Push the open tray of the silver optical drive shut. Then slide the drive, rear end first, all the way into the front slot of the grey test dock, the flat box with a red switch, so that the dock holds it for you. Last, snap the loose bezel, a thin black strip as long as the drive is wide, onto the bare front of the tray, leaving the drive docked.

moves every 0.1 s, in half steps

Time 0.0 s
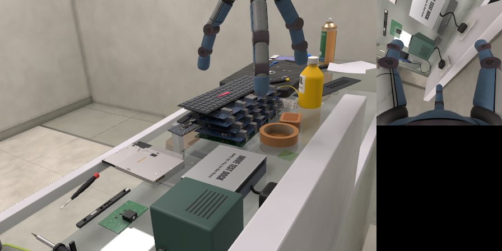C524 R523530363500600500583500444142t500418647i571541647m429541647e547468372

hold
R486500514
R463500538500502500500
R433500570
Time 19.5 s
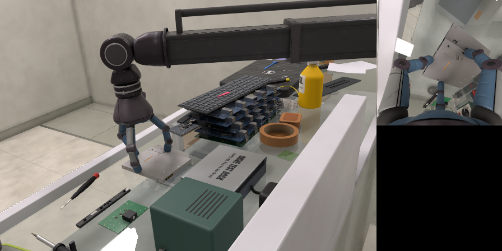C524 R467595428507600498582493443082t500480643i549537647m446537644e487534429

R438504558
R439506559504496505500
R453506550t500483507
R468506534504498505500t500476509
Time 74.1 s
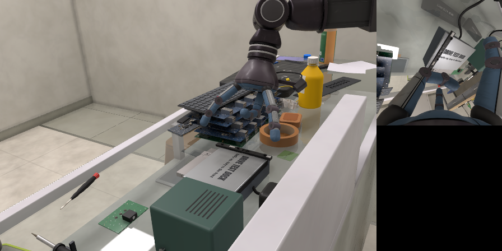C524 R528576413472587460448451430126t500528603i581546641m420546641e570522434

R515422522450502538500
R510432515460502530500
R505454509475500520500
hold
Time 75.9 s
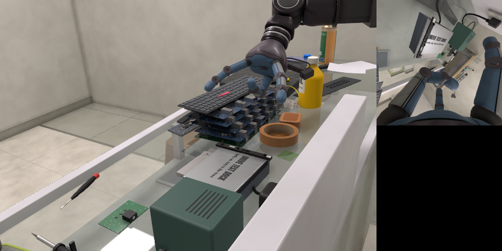C524 R530563415456567441460426446126t500528604i581546641m420546641e581522446

R500520500t500500499e502520499
R500538500e502538499
R500556500e501550497
R500570500e498558494
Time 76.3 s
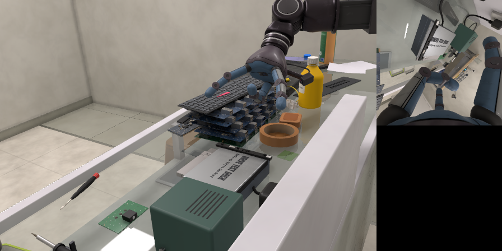C524 R530568415456567441459426446126t500528602i581546641m420546641e581526446

R500572500e498560494
R500572500e499562496
R500570500e501560497
R500568500497500503500e501560497
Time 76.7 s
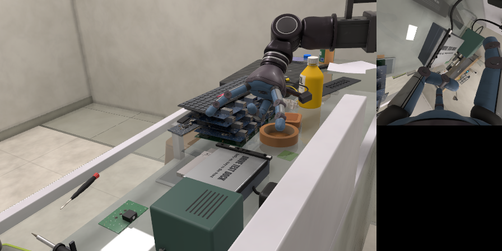C524 R530579415456568442459427445126t500528603i581546641m420546641e581536445

R500566500e502560499
R500568500e501560497
R500566500t500500501e502560499
R500560500e503560501
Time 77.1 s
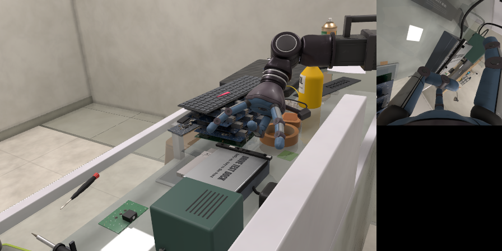C524 R530588415456568442459427445126t500528603i581546641m420546641e581546445

R500548500e503554503
hold
hold
hold
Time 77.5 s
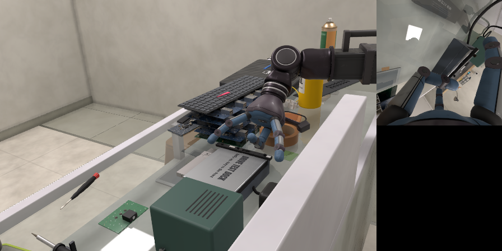C524 R530594415455567441460426446126t500528604i581546641m420546641e581553446

hold
Ri495497503m505497504
Ri488494505m512493505
Rt500500501
Ri492496503
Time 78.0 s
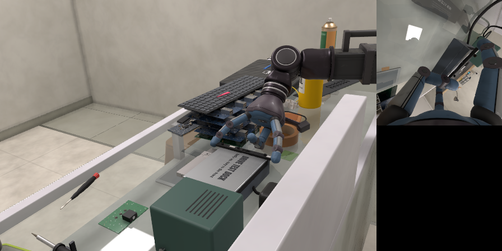C524 R530594415455567441460426446114t500529604i573542645m428541645e581553446

Rt500500498i492496502m506497502
Rt500500498i488494503m510496503
Rt500500498i486493504m513496505
Ri482492505m516495506
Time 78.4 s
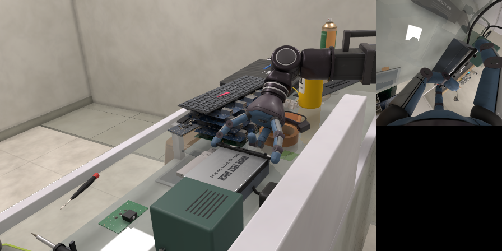C524 R530594415455567440460426447111t500529602i571539645m429540645e581553446

Ri480492505m520495506
Ri477493506m523495506
hold
hold
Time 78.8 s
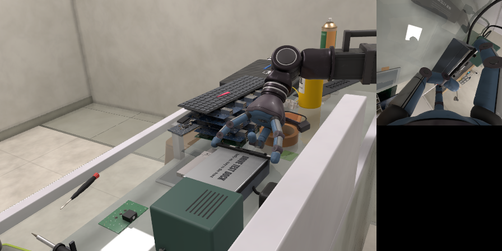C524 R530594415455567440460425447111t500528602i570539646m429540646e582553446

R500498500
R500488500e499486498
R500472500e499472498
R500454500e502456499
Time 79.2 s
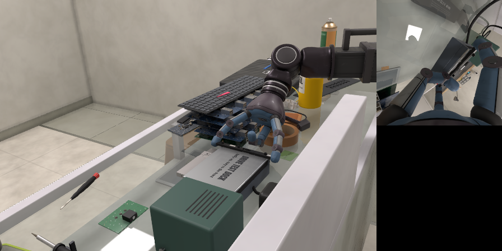C524 R530593415455567441460426447109t500528602i570537646m430539646e581552446

R500438500e503444501
R500426500e503440503
R500426500e503438503
R500428500e503438503
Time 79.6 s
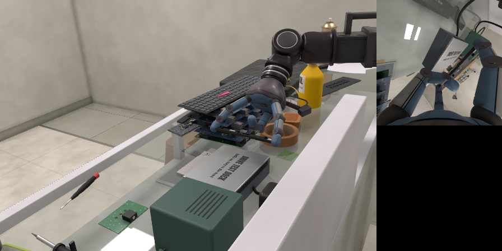C524 R530583415455566440461425447109t500529602i570536646m429539646e582542446

R500432500e502440499
R500430500e502440499
R500432500e502440499
R500432500e502440499
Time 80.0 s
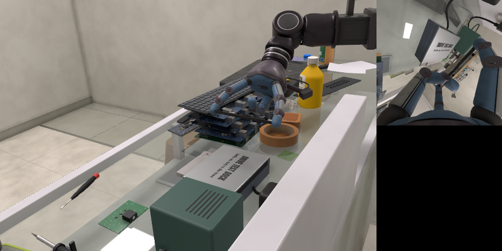C524 R530573415455565440461424448109t500529602i570536646m429539646e582532446

R500434500e500440500
R500440500e499440496
R500454500e498448494
R500472500e499466496
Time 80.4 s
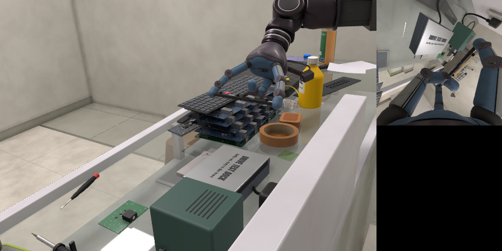C524 R530563415455566440460425447109t500528602i570536646m429539646e582523446

hold
hold
hold
R491516504509490495500
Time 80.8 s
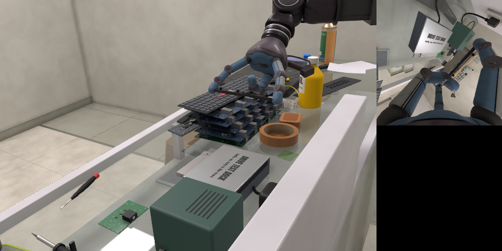C524 R530562415456567441460426446109t500529602i570536646m429539646e581521446

R481532507518478487500
R466550513532464482500
R454562515540454476500
R449564517549448477500
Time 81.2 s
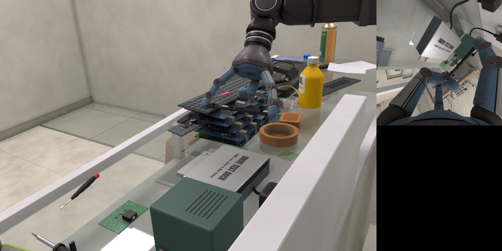C524 R525570417473580446466440428109t500529602i570536646m429539646e569521446

R446560516552446478500
R445554512556444483500
R443546509557444487500
R442538505557444491500
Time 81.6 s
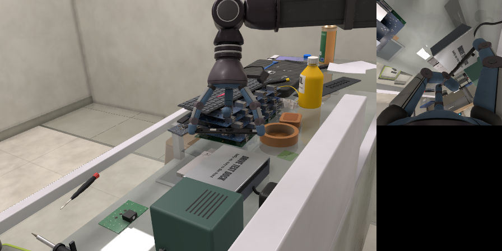C524 R517579420495595468487468406109t500528602i570536646m429539646e547521438

R441528501558444495500
R442518499558446500500
R442510494558446506500
R445500491556446511500
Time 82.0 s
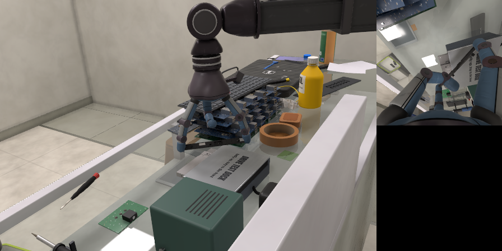C524 R508582420500600499517499401109t500529602i570536646m429539646e534521423

R447492490555444516500
R450482487554444518500
R452474486553444523500
R455464483551444528500
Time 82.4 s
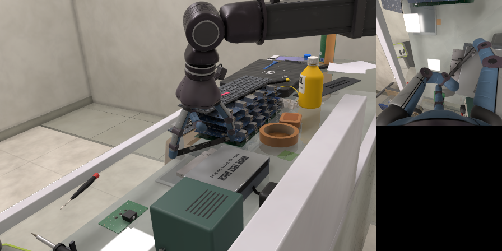C524 R499580419486596526544529415109t500529602i570536646m429539646e532521408

R459456483548444531500
R463448482545444534500
R467442480542446538500
R473444485534454534500
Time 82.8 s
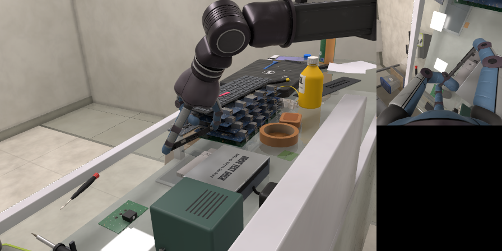C524 R493571417459582539558557442109t500528602i570536646m429539646e541521397

R481450488526462529500
R487468494516476520500
R494482496
hold
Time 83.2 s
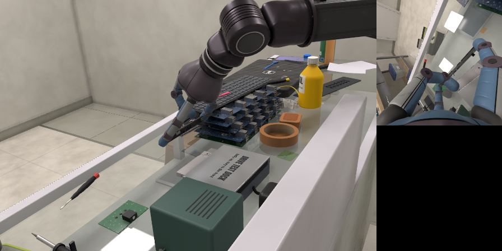C524 R490566416445573540558568455109t500529602i570536646m429539646e548521396

hold
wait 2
R500510500e500510500
R500526500e500526500
R500546500e498542501
